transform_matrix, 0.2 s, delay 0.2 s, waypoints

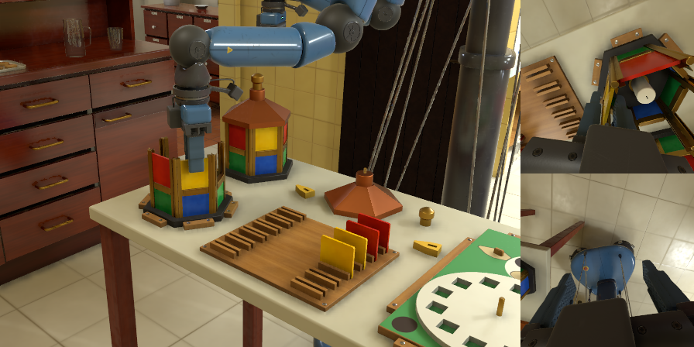R 449 -104 205, 0 0 -100, 0 -100 0, 94. L 407 551 117, 0 0 -100, 59 -81 0, 20. Base. Camera -33 1514 526, 28 -88 -38, -95 -31 1
right matrix: 1.000 0.000 0.000 0.449 0.000 -1.000 -0.001 -0.104 0.000 0.001 -1.000 0.205; gripper: 0.094
left matrix: 0.806 0.592 -0.003 0.407 0.592 -0.806 -0.001 0.551 -0.003 -0.001 -1.000 0.117; gripper: 0.020
base: 0.000 0.000 0.000

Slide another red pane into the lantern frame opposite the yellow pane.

right matrix: 1.000 0.000 0.000 0.449 0.000 -1.000 0.000 -0.105 0.000 0.000 -1.000 0.205
left matrix: 0.809 0.588 -0.002 0.394 0.588 -0.809 -0.003 0.558 -0.003 0.001 -1.000 0.167
